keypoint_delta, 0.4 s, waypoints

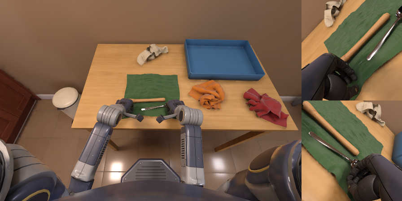R 106 648 292, 0 100 -2, -18 2 98, 0, tips 16 48 119, 21 58 124, 4 60 123, -12 60 122, -28 62 109. L -112 647 298, 0 100 -1, -17 -1 -98, 8, tips 15 -37 124, 21 -59 124, 4 -61 125, -12 -60 122, -28 -62 109. Base. Head 0 60. Camera 1522, 0 87 50, 100 0 0

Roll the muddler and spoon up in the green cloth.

R500500501501499496499499505t499495503i500500501m500500502r500495500l500495500 L500502502501500508499500492t503475490i499511496m500506498r500503500l500502500 B500500500
